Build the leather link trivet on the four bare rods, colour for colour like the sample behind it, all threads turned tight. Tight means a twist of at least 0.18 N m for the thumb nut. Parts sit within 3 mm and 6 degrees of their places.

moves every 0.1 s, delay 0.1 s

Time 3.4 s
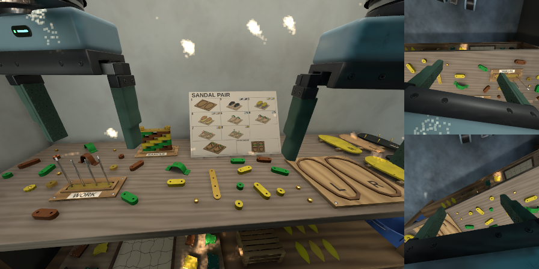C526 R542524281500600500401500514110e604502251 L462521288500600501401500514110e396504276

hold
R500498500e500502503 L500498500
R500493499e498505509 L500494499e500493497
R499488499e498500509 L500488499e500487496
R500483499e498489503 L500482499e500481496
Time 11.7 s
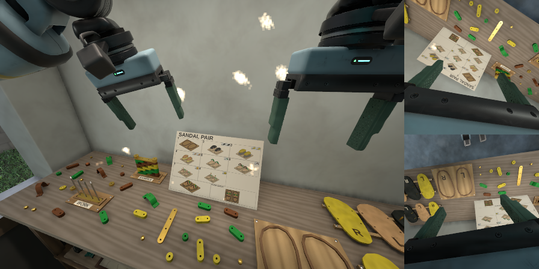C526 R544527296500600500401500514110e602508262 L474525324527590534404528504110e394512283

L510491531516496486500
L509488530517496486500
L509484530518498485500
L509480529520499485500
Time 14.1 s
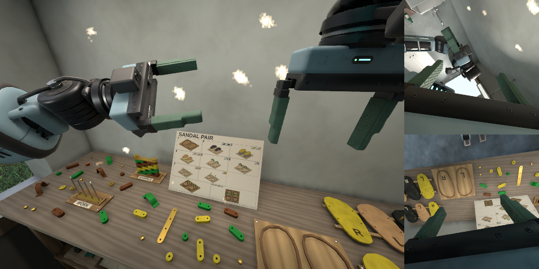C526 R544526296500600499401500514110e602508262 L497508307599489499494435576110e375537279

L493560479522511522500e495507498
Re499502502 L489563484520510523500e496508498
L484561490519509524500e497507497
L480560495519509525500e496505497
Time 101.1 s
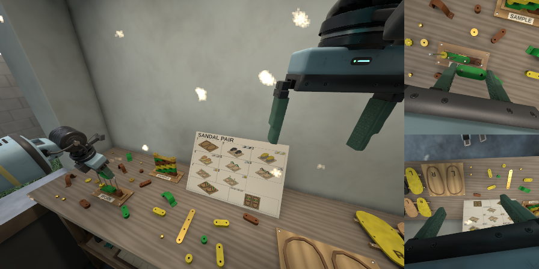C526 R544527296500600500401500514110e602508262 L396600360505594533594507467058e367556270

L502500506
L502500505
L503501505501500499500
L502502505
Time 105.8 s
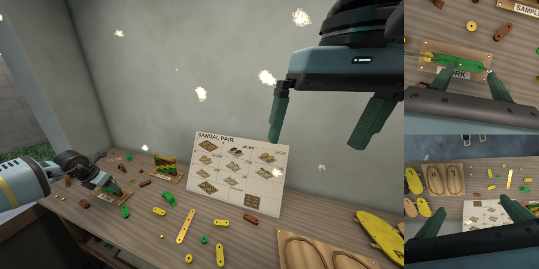C526 R544526296500600499401500514110e602508262 L397617356513591538594501467066e363560262

L538492474499497500500
L556498482499496500500
L562499485500496500500e511503519
L561499485500496500500e515503524
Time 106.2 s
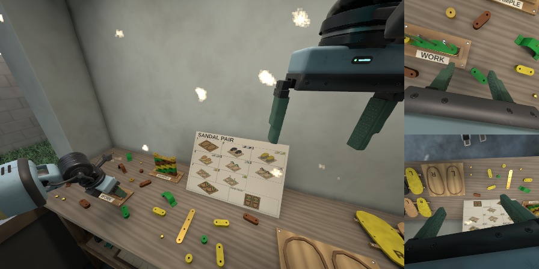C526 R544527296500600499401500514110e602508262 L417615347511592538596500471066e364560265

L560499485500496500500
L560500485499495500500
L561499486500494500500
L560499487500494500500
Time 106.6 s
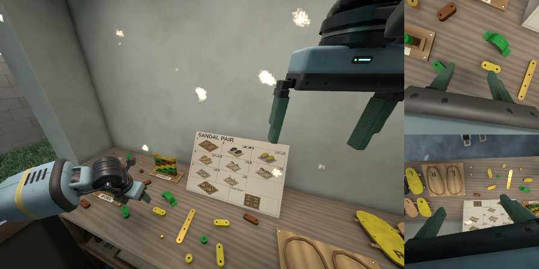C526 R544526296500600500401501514110e602508262 L441614341509592539597500477066e371562274

L561499486500495500500e539507535
L561499485500495500500e544507534
L560499486500495500500e549507532
L560500485499495500500e553508529
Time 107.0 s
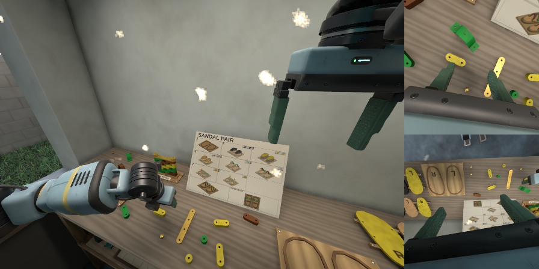C526 R544527296500600500401501514110e602508262 L471614335505592539599500486066e393567293

L560499486500495500500e556506525
L560499486500495500500e559505521
L560499486500496500500e561504516
L557501487500496500500e558503511
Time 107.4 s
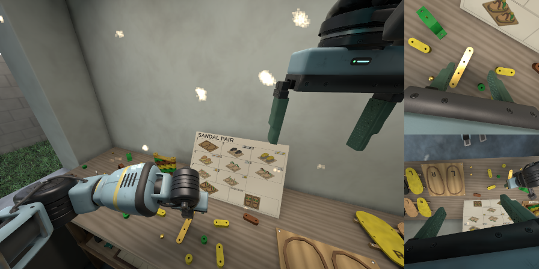C526 R544527296500600499401501514110e602508262 L497614329502592539600500494066e419570303

L550504490500497500500
L541510493
L531515497
L520518500501500499500
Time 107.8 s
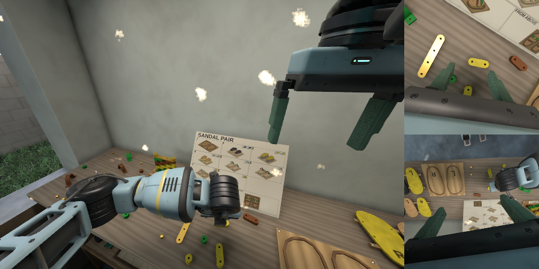C526 R544527296500600500401500514110e602508262 L515618326501592538600501497066e437572304

L510517502
L503512502
hold
L500501500500500500500
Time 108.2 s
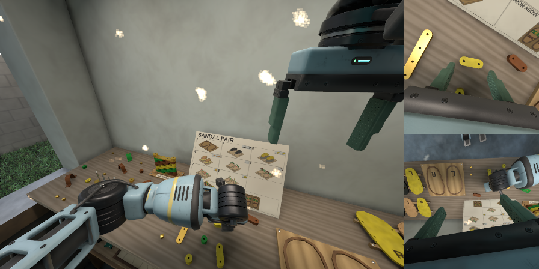C526 R544527296500600500401500514110e602508262 L518623326501592539600500497066e440574304

hold
hold
L500508504500500500508
L500516507
L500520509
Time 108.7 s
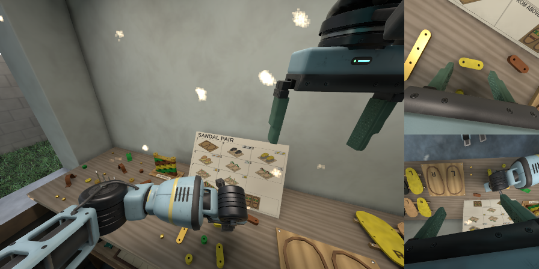C526 R544527296500600500401500514110e602508262 L518625328501592539600500497074e440575304

L500520509
L500517508500499500500
L500512505
L500506502
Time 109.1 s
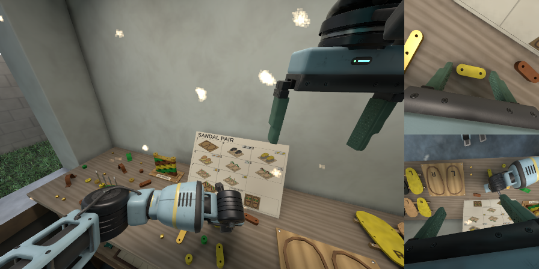C526 R544527296500600500401500514110e602508262 L518634331501592539600500498074e441579302

hold
L500500500
hold
L500500500500500500460
L500500500500500500460
L500500500500500500460
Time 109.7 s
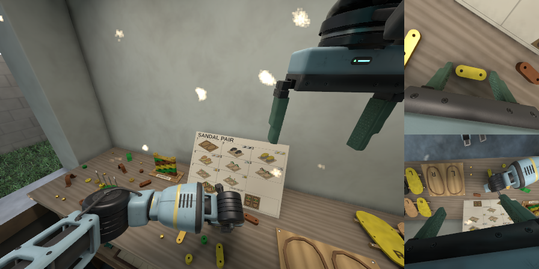C526 R544527296500600500401500514110e602508262 L518634331501592539600500498067e441579302

L500500500500500500460
L500498500500500500490
L500489500500500500490
L499479501500500500490
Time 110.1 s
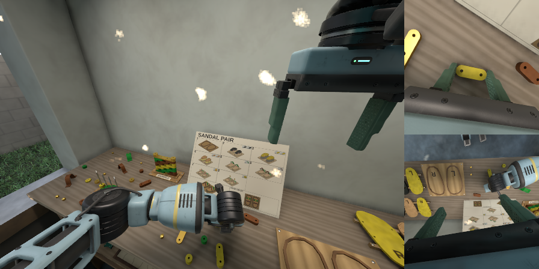C526 R544527296500600500401500514110e602508262 L518634331501592539600500498058e441579302

L492469503500501500500
L481463505
L464466509499502499500
L450474512498503499500
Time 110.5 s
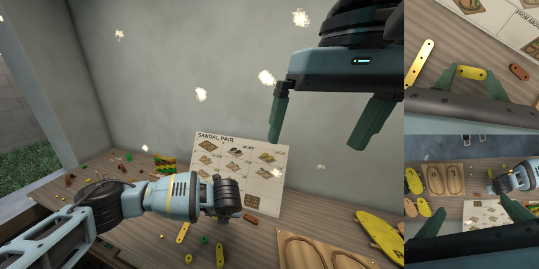C526 R544527296500600500401500514110e602508262 L512620333502592539600500496058e431572304

L443479514498504499500e443485496
L443480514499504500500e444484492
L442479514499504500500e445485487
L442480514498504500500
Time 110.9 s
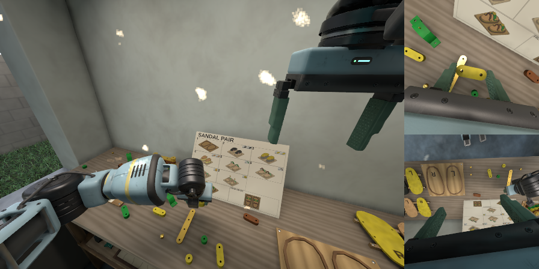C526 R544527296500600499401500514110e602508262 L488610338505593537600499490058e407565300

L442481515498504499500
L442484515499504499500
L441485515499504499500
L441487515498505499500
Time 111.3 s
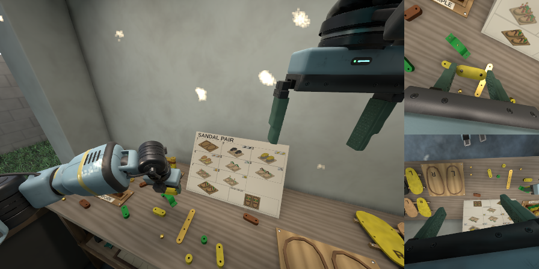C526 R544527296500600500401500514110e602508262 L465603344508593536599497485058e391562293

L440489515498505500500
L441491515499504500500e470490474
L440493515499504500500
L440494515499504499500
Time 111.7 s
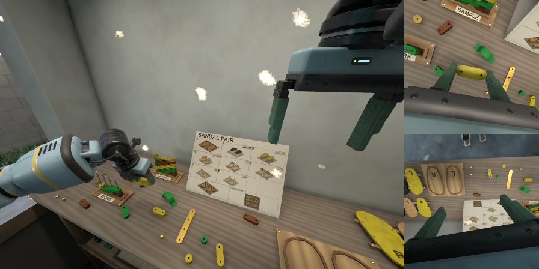C526 R544527296500600499401500514110e602508262 L436597351511594533597496477058e373558278

L440496515499504499500
L440497515499504500500
L440497515499504500500
L442498515499504500500
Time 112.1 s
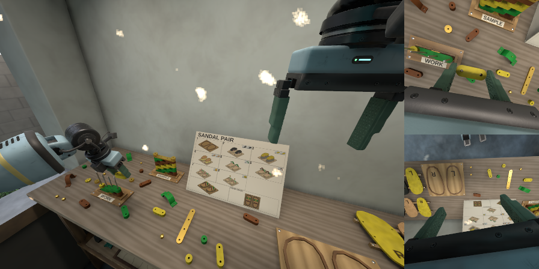C526 R544526296500600500401500514110e602508262 L410595357514594530596495472058e368557271

L446501514499503500500
L453504512500502500500
L460506510
L468507508
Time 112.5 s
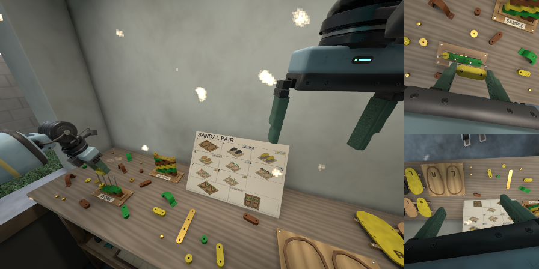C526 R544526296500600500401500514110e602508262 L387596362516594529594494468058e367557271

L478507506
L485506505e502497503
L492503502
hold
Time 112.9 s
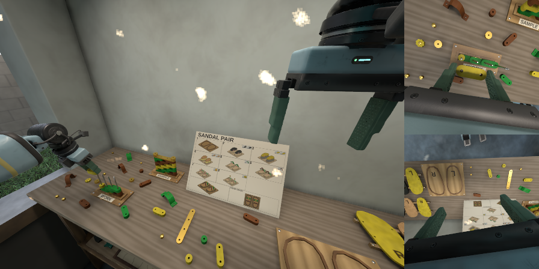C526 R544527296500600500401500514110e602508262 L378599364516594529594494468058e368556272

hold
hold
L500500501
L501500503
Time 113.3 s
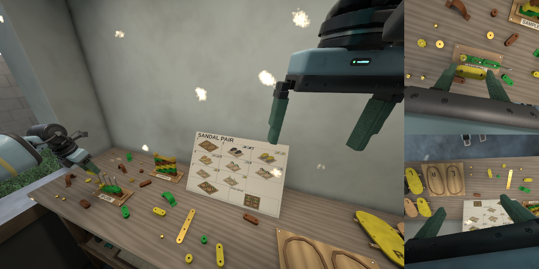C526 R544527296500600499401500514110e602508262 L377600364516594529595494468058e368557272

L502500505
L502500505
L502500506
L502500506501501499500
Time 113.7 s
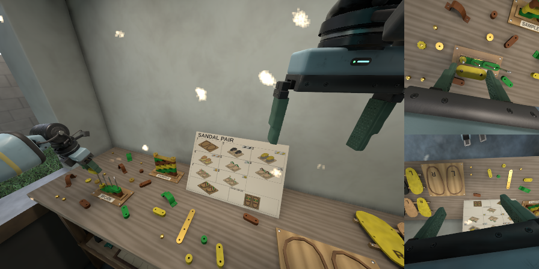C526 R544527296500600500401500514110e602508262 L378600367516594529595494468058e370557274

L502500506
L502501505
L502502505
L501502504
